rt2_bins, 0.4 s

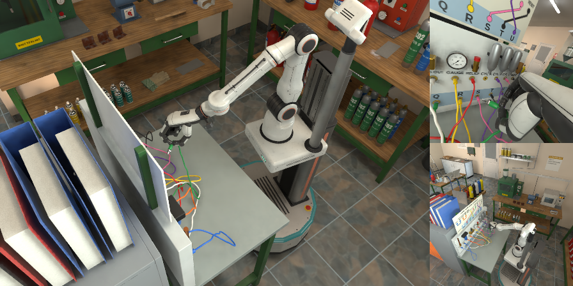R 609 -11 228, 39 13 -91, 81 -51 27, 0, tips 22 56 154, 27 74 157, 9 64 89, -14 61 80, -31 59 72. Base. Camera 831 953 1409, -26 -58 -77, -92 39 1

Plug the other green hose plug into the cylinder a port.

0 141 122 122 154 127 83 255 128 128 128 128 128 128 128 128 128 128 128 128 128 128 128 128 128 128
